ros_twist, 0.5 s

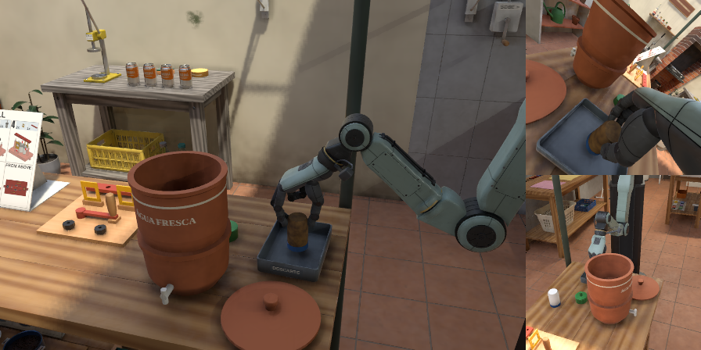R 572 -131 102, 0 0 -100, 97 -26 0, 43, tips 19 25 149, 31 86 150, 8 87 150, -13 52 68. Camera 666 775 681, -1 -89 -45, -100 2 -1

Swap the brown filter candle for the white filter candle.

twist: {linear: {x: 0.001, y: 0.000, z: -0.047}, angular: {x: 0.00, y: 0.00, z: 0.00}}
gripper: {position: 0.030}
thumb: {thumb_x: -0.007, thumb_y: -0.064, thumb_z: 0.018}
index: {index_x: 0.005, index_y: 0.035, index_z: 0.008}
middle: {middle_x: 0.000, middle_y: 0.033, middle_z: 0.009}
ring: {ring_x: 0.000, ring_y: 0.000, ring_z: 0.000}
